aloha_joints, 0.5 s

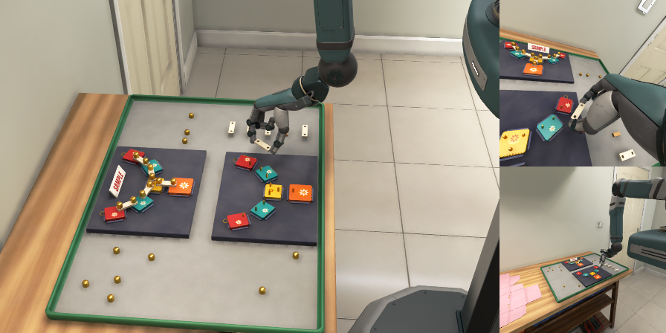R joints 9 66 122 -50 31, 511 -38 67, 19 29 -94, 84 -55 0, 24, tips 15 19 124, 15 73 125, 6 44 67. Torso joints 875. Base. Camera 429 1045 945, 8 -75 -66, -100 -10 -1
[0.151, 1.148, 2.134, -0.866, 0.544, 0.25, 0.015, 0.019, 0.124, 0.015, 0.073, 0.125, 0.006, 0.044, 0.067, 0.875, 0.000, 0.000, 0.000]

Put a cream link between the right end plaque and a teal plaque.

[0.071, 1.190, 2.061, -0.823, 0.500, 0.10, 0.015, 0.024, 0.124, 0.015, 0.069, 0.124, 0.006, 0.044, 0.067, 0.875, 0.000, 0.000, 0.000]
